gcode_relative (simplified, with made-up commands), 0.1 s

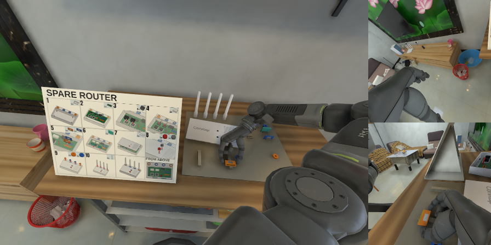R 214 -414 30, -52 46 -72, 67 74 0, 27, tips 15 18 124, 15 77 125, 6 44 74, -10 40 66, -21 39 60. L 296 417 328, 0 0 -100, -98 -17 0, 96, tips 15 12 123, 21 -106 124, 4 -106 125, -13 -107 122, -28 -104 102. Base. Head -39 40. Camera 109 -54 532, 52 -48 -70, -63 -77 7

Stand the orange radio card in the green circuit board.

T1 G91 G1 X0.0 Y0.0 Z0.0 A0.0 B0.0 C0.0 S19.6
T1 M100 (thumb) 0.1 1.6 0.0
T1 M100 (index) 0.1 -2.7 0.0
